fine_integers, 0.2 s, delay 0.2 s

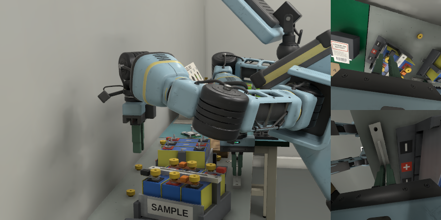R 294 -10 24, 0 0 -100, 97 22 0, 5. L 456 404 203, 0 0 -100, 18 -98 0, 16. Base. Camera -34 1432 511, 37 -91 -18, -93 -37 -2
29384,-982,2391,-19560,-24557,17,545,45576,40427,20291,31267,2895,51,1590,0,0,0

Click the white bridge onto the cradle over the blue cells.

29401,-982,3087,-19556,-24563,-2,20,45558,40404,20263,31267,2894,51,1590,-11,-2,-1
